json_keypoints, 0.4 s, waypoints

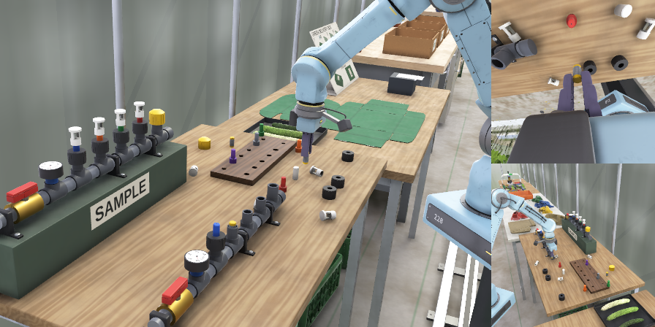R 487 -193 121, 0 -1 -100, -70 -71 0, 12. Base. Camera 1078 882 571, -35 -86 -37, -93 36 5
{"arm": {"points": [487.1, -192.7, 241.1, 498.7, -182.0, 121.1, 476.2, -204.7, 121.1]}, "base": [0.0, 0.0, 0.000]}

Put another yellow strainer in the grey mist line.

{"arm": {"points": [610.5, -92.8, 261.7, 621.0, -82.8, 141.7, 600.4, -103.7, 141.7]}, "base": [-0.1, 0.0, 0.000]}
